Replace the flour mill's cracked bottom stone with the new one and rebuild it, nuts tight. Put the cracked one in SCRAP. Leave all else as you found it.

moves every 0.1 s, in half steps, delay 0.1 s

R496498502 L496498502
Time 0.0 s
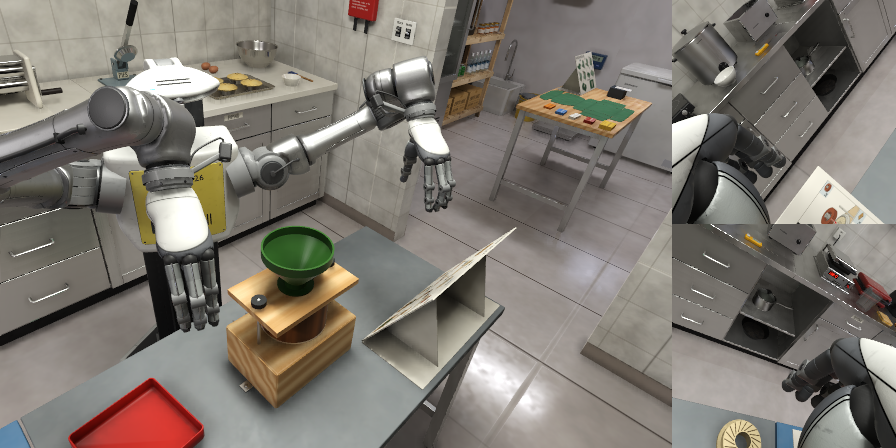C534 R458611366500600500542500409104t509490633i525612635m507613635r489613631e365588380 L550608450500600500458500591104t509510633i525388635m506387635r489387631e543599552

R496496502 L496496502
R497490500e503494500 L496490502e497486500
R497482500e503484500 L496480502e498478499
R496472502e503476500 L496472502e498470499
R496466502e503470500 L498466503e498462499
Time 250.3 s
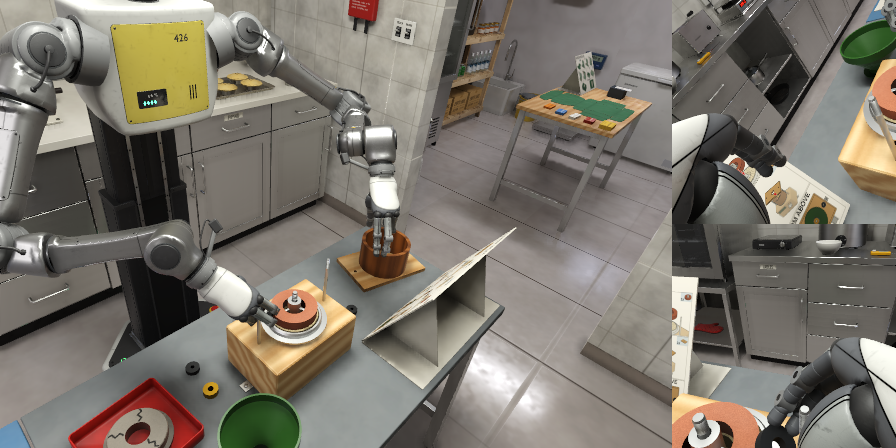C534 R476664411540581543573500432027t515528634i526569635m506572635r489546560e348636410 L535652466500600500479500598104t509510633i526387635m507387635r489457572e517611577

R522466520468472522500t500520495i499492498m500490496
R532472531455464528500t500521494i499491497
R537476539447460531500t500520494m500489496
R544478549445460527500t500520495
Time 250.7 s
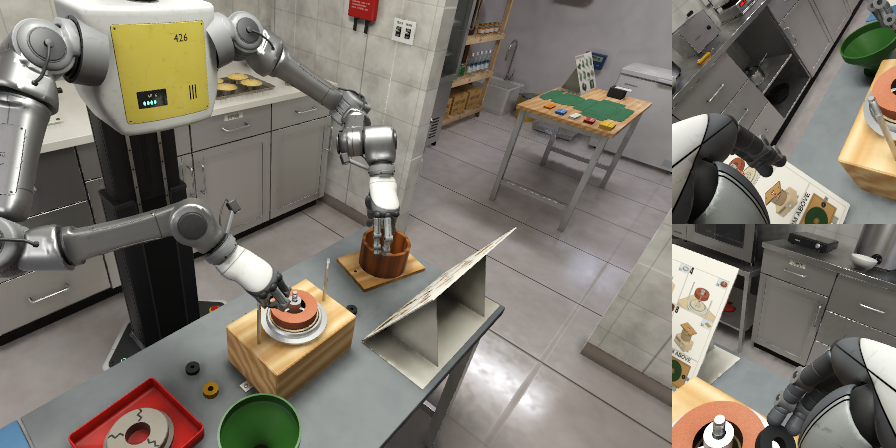C534 R480658415519595526585497448019t516533633i525566634m506570634r489546560e359628401 L535652466500600500479500598104t509510633i526387635m507387635r489457572e517611577

R549480555451464521500t500509498i499496500m500495499
R544492549467476512500t499505499i499497500m500497500e588474503
R529500533486490505500t497486505i501506503m501504504r500497511
R509502516t498489505i501503503m501502504
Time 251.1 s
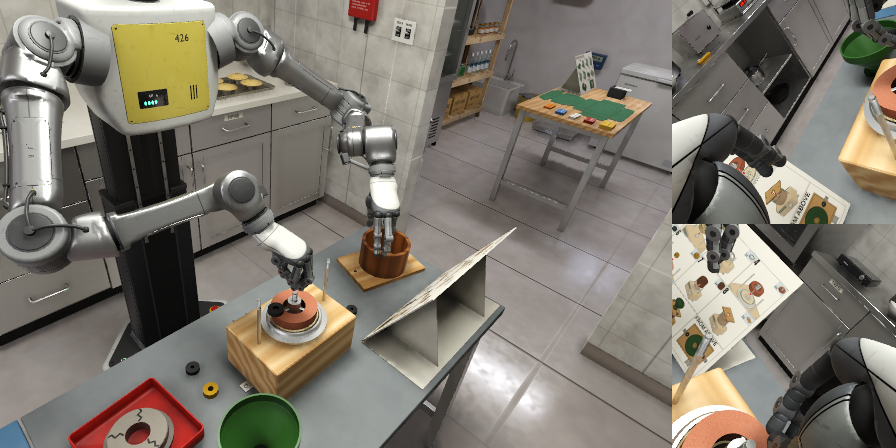C534 R489656424503600499595496468000t519548630i524560633m506560632r489546560e380620398 L535652466500600500479500598104t509510633i526387635m507387635r489457572e517611577

Rt499494504i501501502m500500503
Rt500503501i500496500m500496500
Rt501505501i500494500m500494500
Rt501505500i500495500m500495500
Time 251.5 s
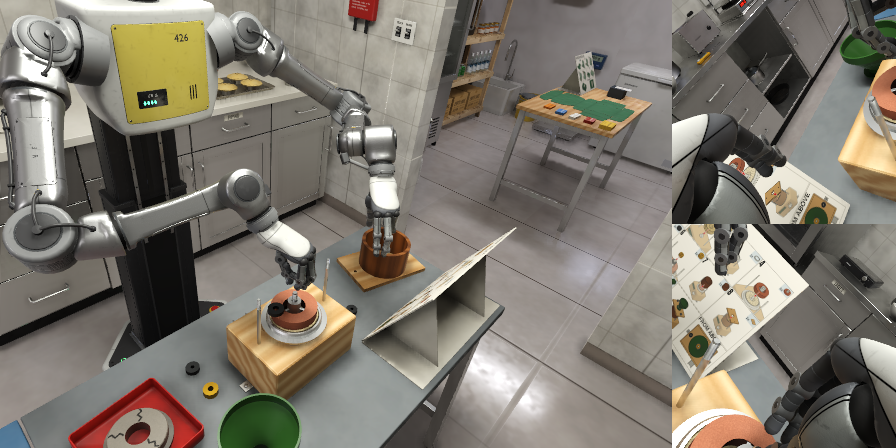C534 R490656425503600499595497468005t517540634i525561635m507560635r489543571e383620399 L535651466500600500479500598104t509510633i526387635m507387635r489457572e517611577

Ri500497500m500496500
Rt499494501i501509502m499494496
Rt496475503i501528504m498486479
Rt494464502i496541502m499487459
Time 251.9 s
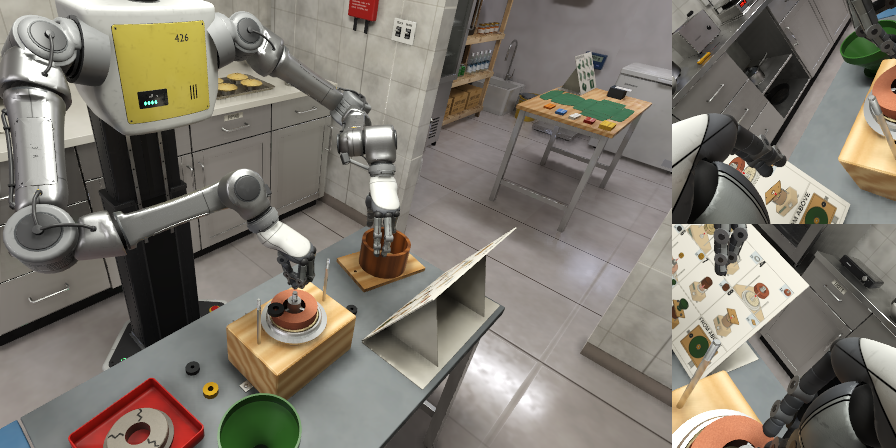C534 R490656425503600499595497468002t517540635i526564637m506553632r489543571e383620399 L535652466500600500479500598104t509510633i526387635m507387635r489457572e517611578

Rt494461498i492539497m500496457
Rt496471496i492526495m501504471
Rt497481496i494514496m501504488
hold
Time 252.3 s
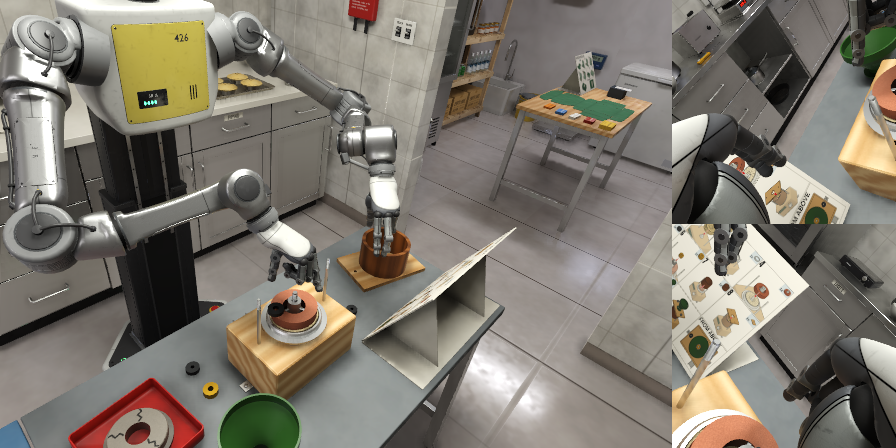C534 R490656425503600499595497468064t510496635i518607636m506545584r489543571e383620399 L535652466500600500479500598104t509510633i526387635m507387635r489457572e517611578

Rm501502497
R496498498t501504501i500497501
R490500495500502500500t501508501i500493501
R486502494500504500500t502511501i500490501
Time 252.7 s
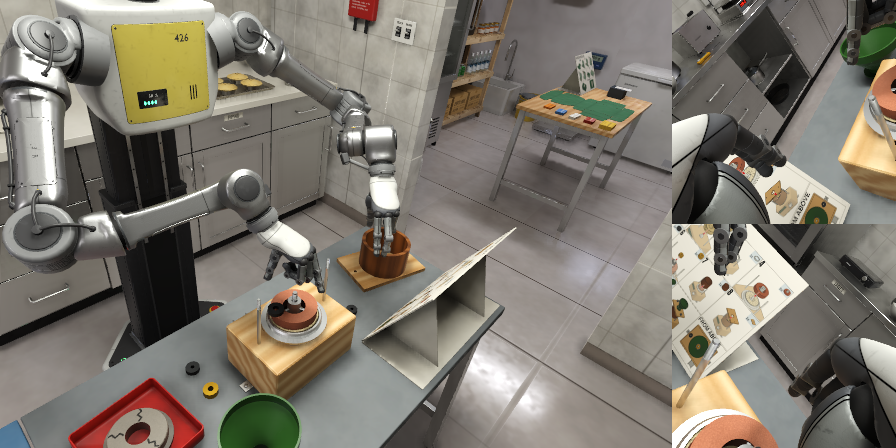C534 R490656425503600499595497468070t509493634i516610635m507547580r489543571e383620399 L535652466500600500479500598104t509510633i526387635m507387635r489457572e517611578

R482504492500504500500t502510500i500490500
R480504491500506500500t502509499i500490499
R480504491501508501500t502509496i500490496
R482504490501508501500t502510493i500490493
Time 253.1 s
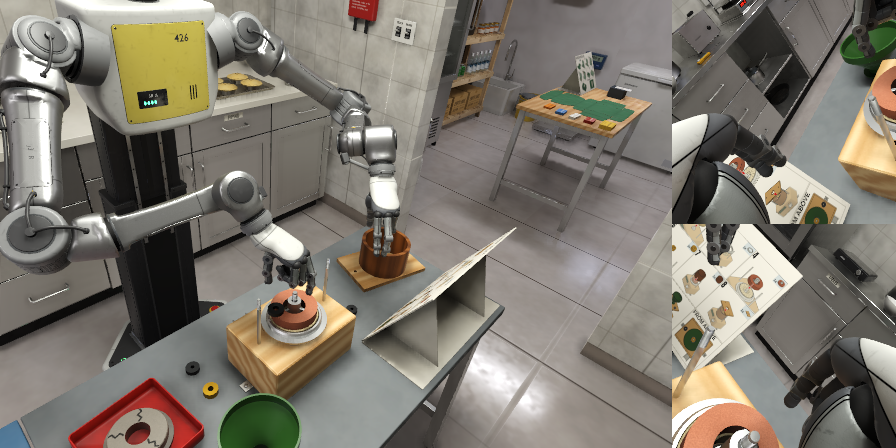C534 R486657423503600499593497464049t511506634i516595635m507547580r489543571e380621399 L535652466500600500479500598104t509510633i526387635m507387635r489457572e517611578

R482504490499508501500t503510490i500490490
R480506491499508501500t502506494i500496495
R482506492501508501500t501503496i500496496
R485508492501508501500t501502498i500497498
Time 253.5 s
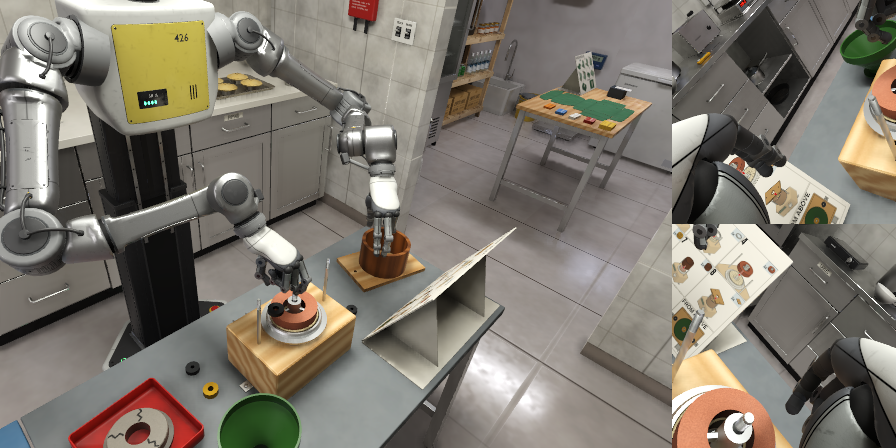C534 R483659421502600499591498459033t514517624i516585626m507547580r489543571e377623399 L535652466500600500479500598104t509510633i526387635m507387635r489457572e517611578

R486512494500508500500
R487516495500508500500i500501500
R489516497501508501500t500502502i501495499m500500499
R492516497501508501500t500499500i500500499m500499500
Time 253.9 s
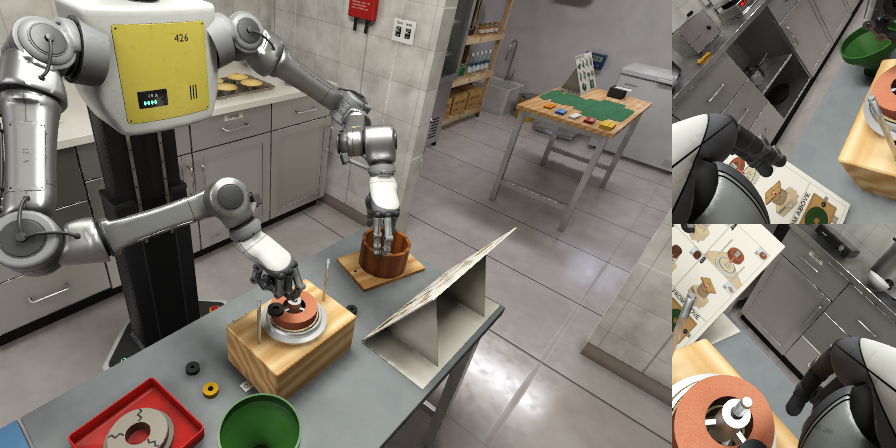C534 R481662419501600500589499454030t514519622i517582624m507547580r489543571e375625400 L535652466500600500479500598104t509510633i526387635m507387635r489457572e517611578

R496518498500508500500t500500499
R497518500500506500500m500500501
R497514500500504500500
R497510500t500501500
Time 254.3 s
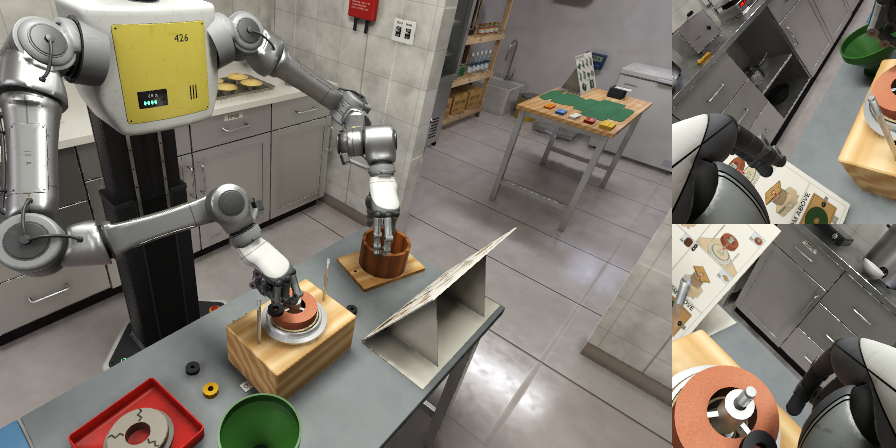C534 R480666419500600500586500449029t515519622i517582623m507547580r489543571e375627402 L535652466500600500479500598104t509510633i526387635m507387635r489457572e517611578

hold
hold
hold
R499500501
R499504501
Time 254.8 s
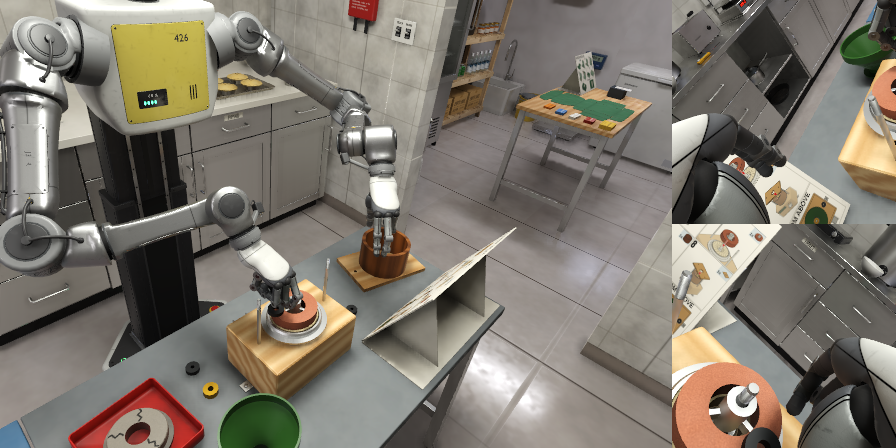C534 R480667419501600500586500449029t515520622i517582623m507547581r489543571e374628403 L535652466500600500479500598104t509510633i526387635m507387635r489457572e517611578

R499508501
R499510501
R498510504
R498510504e506498500
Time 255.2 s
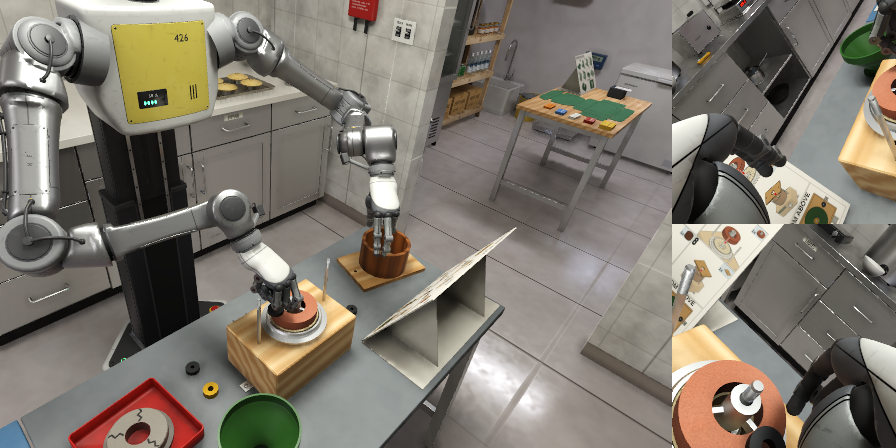C534 R480669419500600500586500449029t515520622i517582623m507547581r489543571e374628403 L535652466500600500479500598104t509510633i526387635m507387635r489457572e517611578

R499510501
R497510500
R497510500
R497510500
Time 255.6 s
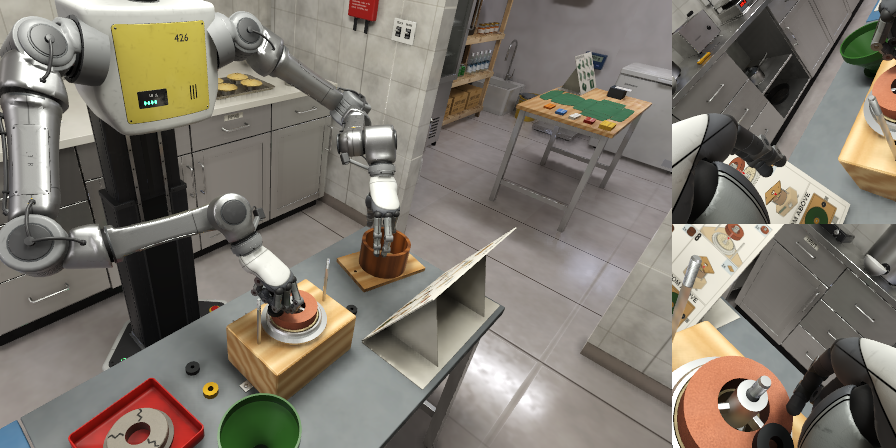C534 R481671420500600500586500449029t515520622i517582623m507547581r489543571e374628404 L535652466500600500479500598104t509510633i526387635m507387635r489457572e517611577

R497510500
R497510500
R497510500
hold
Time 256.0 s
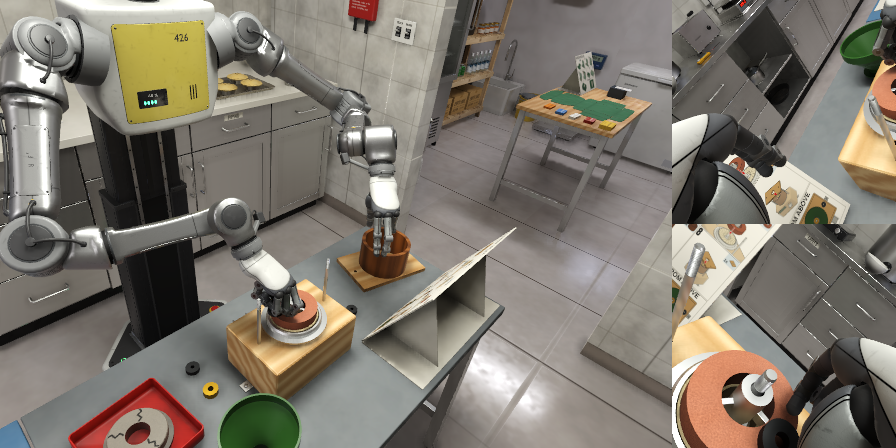C534 R481674420500600500586500449029t515520622i517582623m507547581r489543571e374629404 L535652466500600500479500598104t509510633i526387635m507387635r489457572e517611578

hold
hold
R497502500496502496500
R496504501495502491500
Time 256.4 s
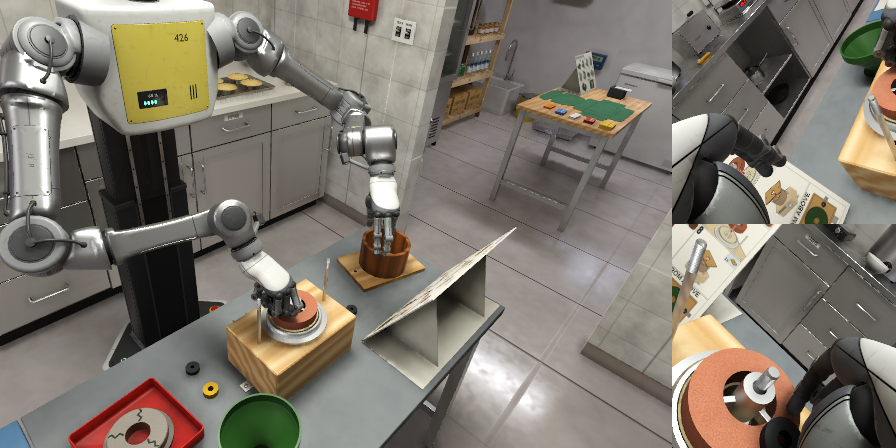C534 R481674420501600500586499449029t515520622i517582623m507547581r489543571e374630405 L535652466500600500479500598104t509510633i526387635m507387635r489457572e517611577

R496504501496500493500
Ri500500501
R497500500
hold
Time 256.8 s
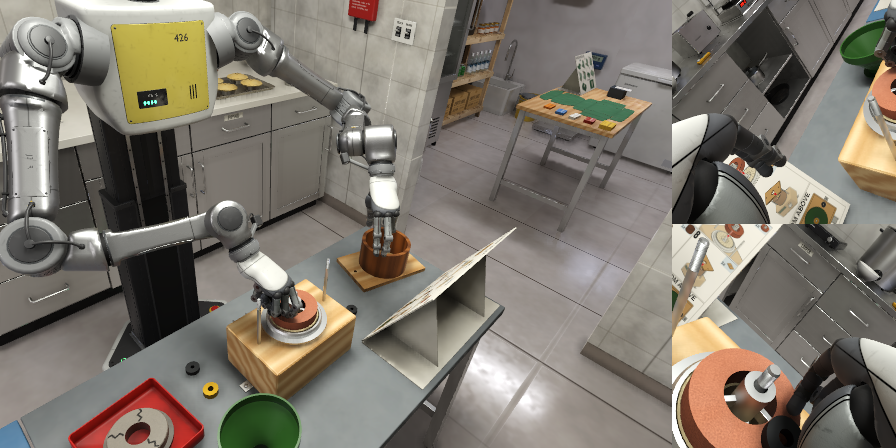C534 R481675420505600497586495449028t515520622i516582623m507547581r489543571e372631406 L535651466500600500479500598104t509510633i526387635m507387635r489457572e517611578

Rt500501500i500499500
Rt501504500i501495500
hold
Rt501504500i501495500
Rt500504500i500495500
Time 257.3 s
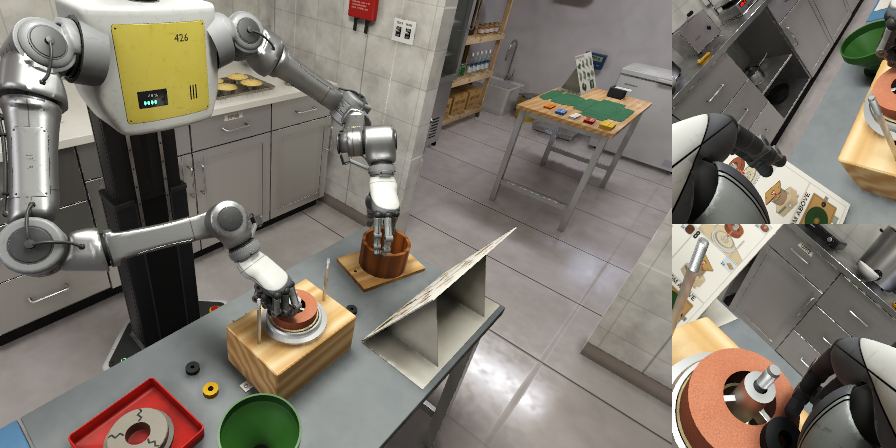C534 R481675420505600497586495448023t515523622i517578623m507547581r489543571e372631406 L535652466500600500479500598104t509510633i526387635m507387635r489457572e517611577

Rt500504500
Rt500504500i500496500
Rt500501500i500499500
Rt500503499i500497499m500500498r500500499
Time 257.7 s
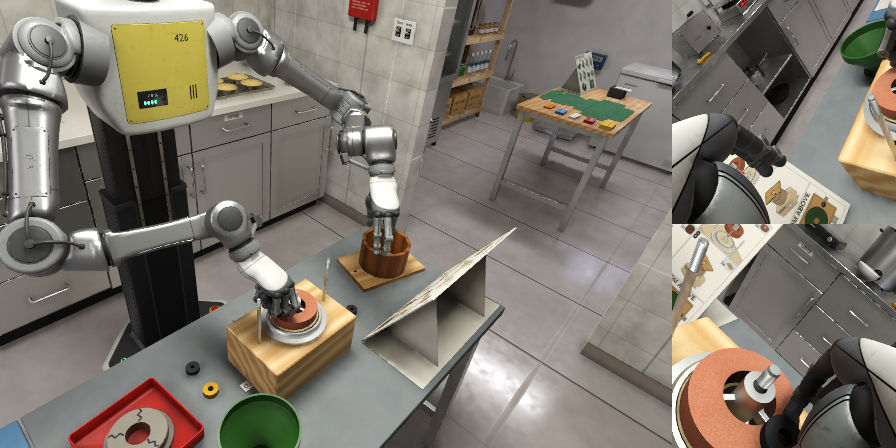C534 R481675420505600497586495448018t516527622i517575623m507547581r489543571e372631406 L535652466500600500479500598104t509510633i526387635m507387635r489457572e517611577

Rt500506498i501494498m500500496r500500497
Rt500507498i501493498
Rt500507498m500500497r500500497
Rt500507499i501493498m500500497r500500497
Rt500507499m500500497r500500497
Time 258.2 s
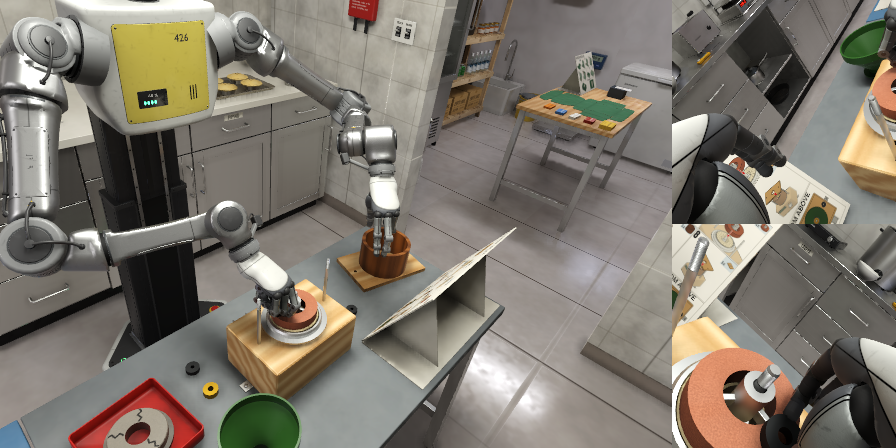C534 R481675420505600497586495448017t516528621i518574623m507547577r489543568e372631406 L535652466500600500479500598104t509510633i526387635m507387635r489457572e517611577

Rt500507499m500500497r500501497
R497498500t500507499m500500497r500501497
R497486500
R497474500t500507498i501492498m500500497r500501497
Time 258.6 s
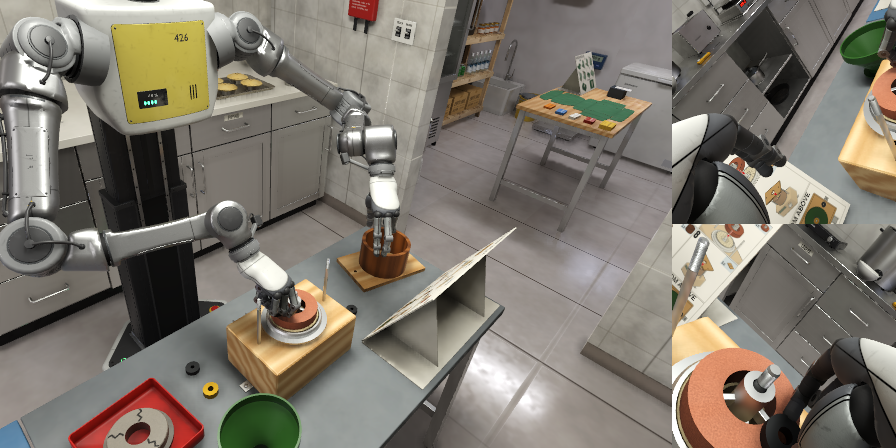C534 R481675420505600497586495449016t516528622i518574623m507547573r489544564e372631406 L535652466500600500479500598104t509510633i526387635m507387635r489457572e517611577

R499468501
R499466501t500507498m500501497r500501498
R497466500
R497466500
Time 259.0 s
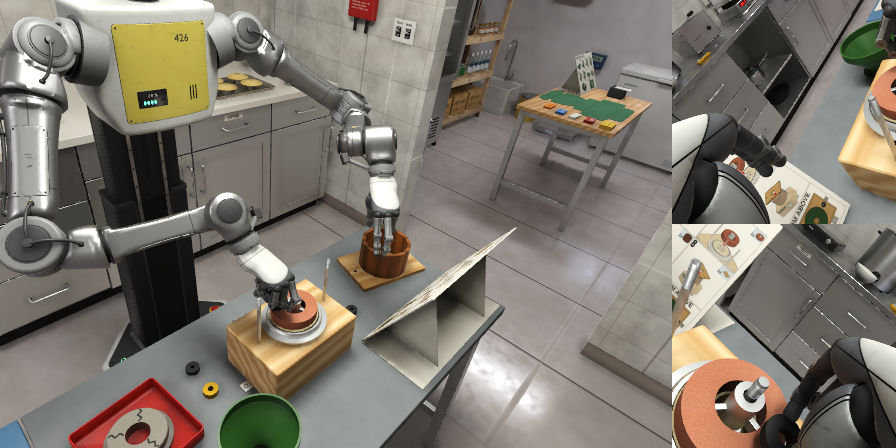C534 R481669420505600497586495448017t516528622i518573623m507548569r489545561e373630404 L535652466500600500479500598104t509510633i526387635m507387635r489457572e517611577

R499466501e512484486
R499464501
R503462503500496500500
R513460507500490500500
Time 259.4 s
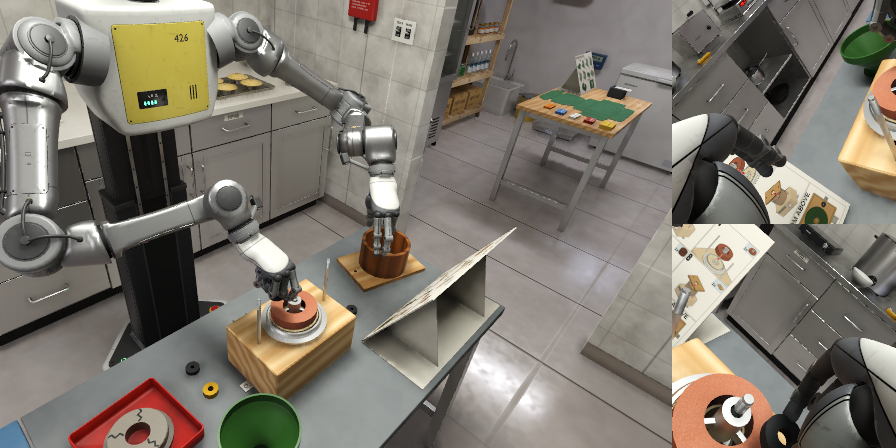C534 R481662420505600497586495448017t516528622i518573623m507548568r489546560e374627402 L535652466500600500479500598104t509510633i526387635m507387635r489457572e517611577

R525470515500486500500
R538486522500486500500
R536508521500486500500
R528522518500488500500
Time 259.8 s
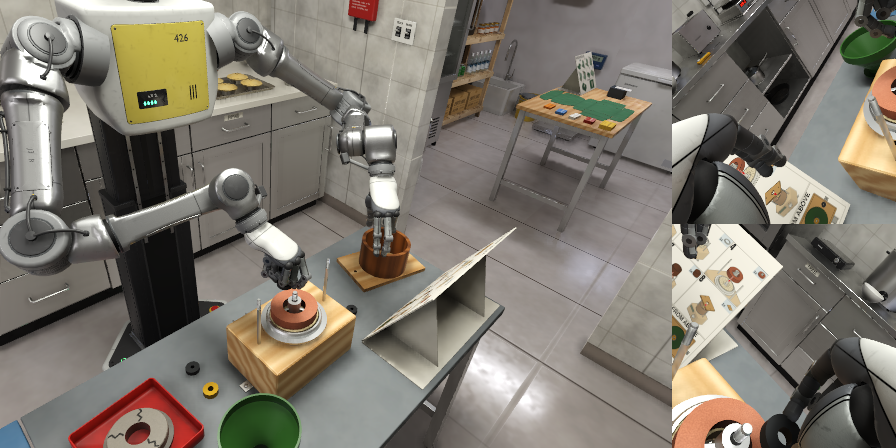C534 R486657423505600498590495456017t516528622i518573623m507548568r489546560e380624401 L535652466500600500479500598104t509510633i526387635m507387635r489457572e517611577

R512528510
R501526504
hold
R496504498
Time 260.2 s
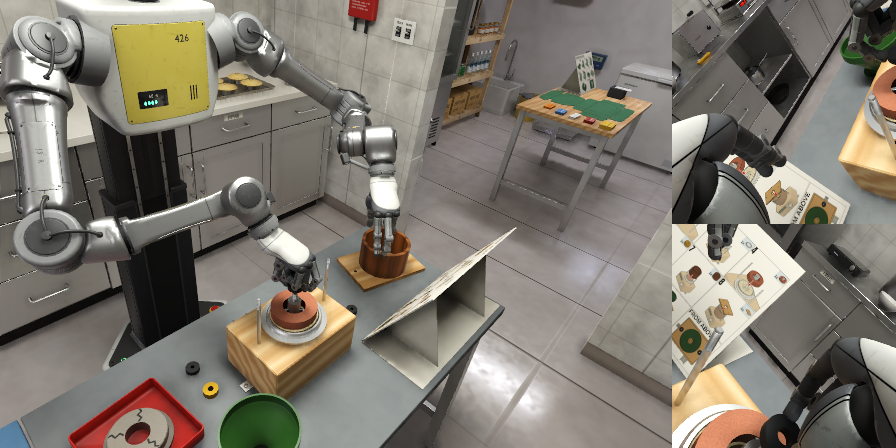C534 R490662425504600498592495461017t516528622i518573623m507548568r489546560e382625403 L535652466500600500479500598104t509510633i526387635m507387635r489457572e517611578

hold
L497498500
hold
R497502500
R497508500e501496499
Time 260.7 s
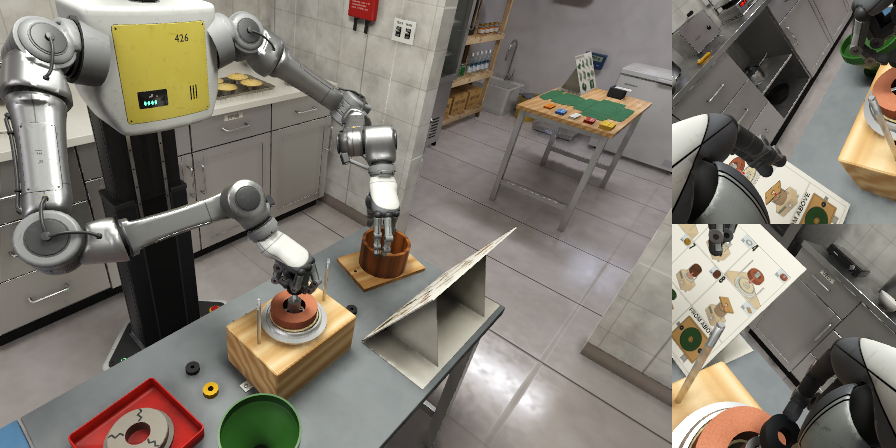C534 R490663425505600498592495461017t516528622i518573623m507548568r489546560e382626403 L535652466500600500479500598104t509510633i526387635m507387635r489457572e517611577

R497510500
R499510499499500499500
R497510500
R497510500
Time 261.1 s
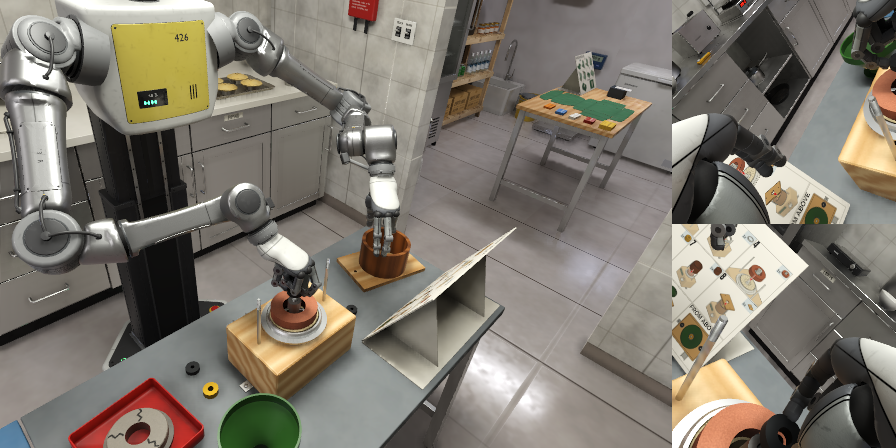C534 R490665425505600498592495461017t516528622i518573623m507548568r489546560e382626403 L535652466500600500479500598104t509510633i526387635m507387635r489457572e517611577

R497510500
R497510500
R497510500
R497512500
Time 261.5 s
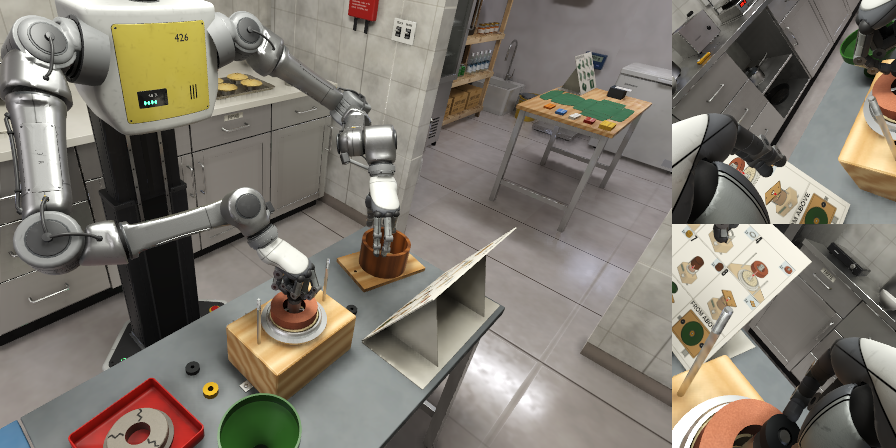C534 R490667425505600497592494461017t516528622i518573623m507548568r489546560e381627404 L535652466500600500479500598104t509510633i526387635m507387635r489457572e517611577

R497512500t500507498i501493498r500501500
R497510500t500507498
R497508500t500507498
R497510500t500507499
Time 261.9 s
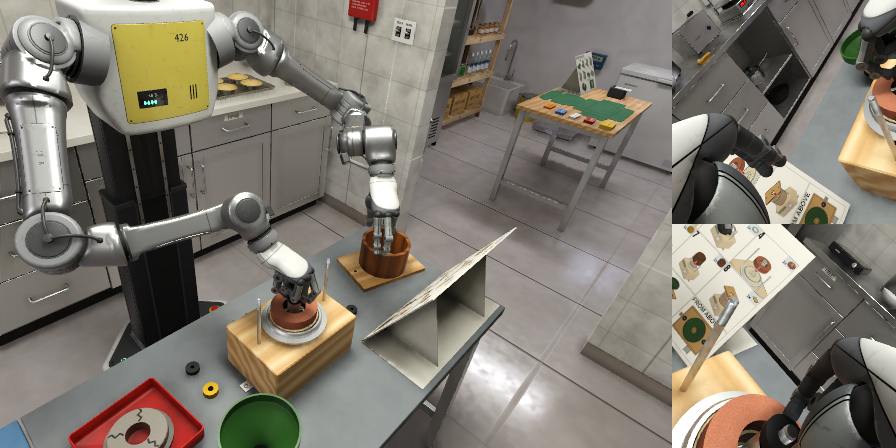C534 R490670425505600497592494461017t516528621i518573623m507548568r489546560e381628405 L535651466500600500479500598104t509510633i526387635m507387635r489457572e517611577

hold
hold
R497498500
hold
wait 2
